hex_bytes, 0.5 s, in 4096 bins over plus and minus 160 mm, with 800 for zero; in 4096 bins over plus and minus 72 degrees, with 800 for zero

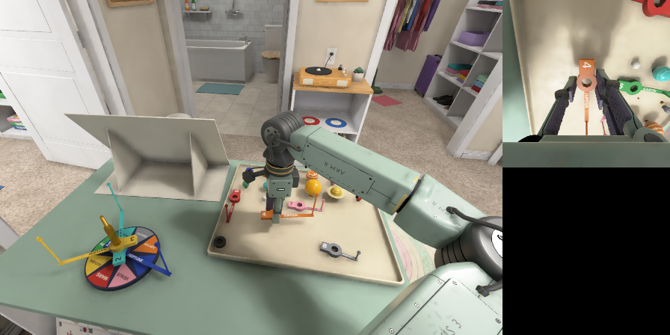R 64 475 424, 0 100 0, -3 0 100, 31. Base. Camera 533, 0 61 79, 100 0 0

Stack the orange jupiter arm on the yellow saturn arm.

D596D754C8047FA763C6B800800800
